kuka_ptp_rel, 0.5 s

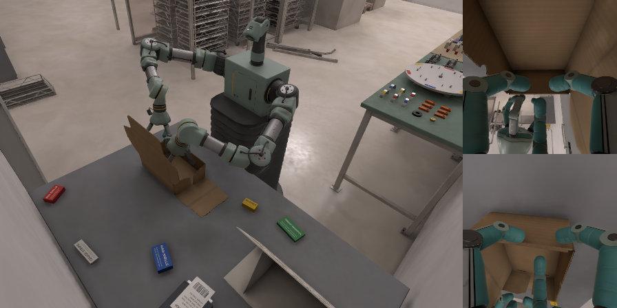R joints 108 38 -115 112 -108 71 80, 498 -145 83, 17 16 -97, -88 46 -8, 44, tips 0 -30 133, 26 15 132, -26 15 132. L joints 73 25 -62 92 -121 98 63, 538 7 115, 2 -53 -85, 86 44 -26, 29, tips 0 22 132, 20 -11 132, -19 -11 133. Torso joints 287. Base. Camera 1033 838 976, -54 -51 -67, -72 69 5

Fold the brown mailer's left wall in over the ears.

R: PTP_REL {A1 -6.53, A2 -13.01, A3 4.11, A4 -15.59, A5 7.55, A6 1.48, A7 -4.17}
R: GRIP(39.7)
R: SET_thumb({thumb_x 0.0, thumb_y 0.5, thumb_z 0.4})
R: SET_index({index_x 0.1, index_y -0.5, index_z 0.6})
R: SET_middle({middle_x 0.0, middle_y -0.5, middle_z 0.6})
L: PTP_REL {A1 1.43, A2 13.23, A3 -4.73, A4 6.94, A5 -0.23, A6 4.75, A7 -6.14}
L: GRIP(28.9)
